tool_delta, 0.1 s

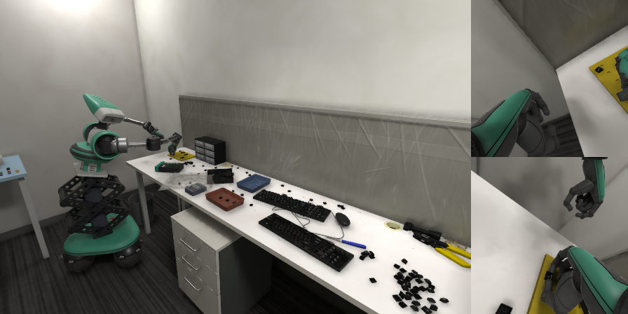R -578 698 2075, -1 100 0, -63 -1 78, 3, tips 18 33 106, 19 60 107, 7 44 67, -9 40 60, -21 40 55. L -717 626 2206, 0 100 0, -56 0 -83, 10, tips 18 -29 106, 18 -64 108, 6 -43 74, -10 -40 66, -21 -39 60. Base. Camera 702, 0 33 95, 100 1 0

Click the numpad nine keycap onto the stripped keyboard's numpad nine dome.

R500498483500500502497t500503499i500497499m500500498r499500498l500501498 L500500500500500500501t500501499i500501500m500500499r500500500l500500500 B500500500
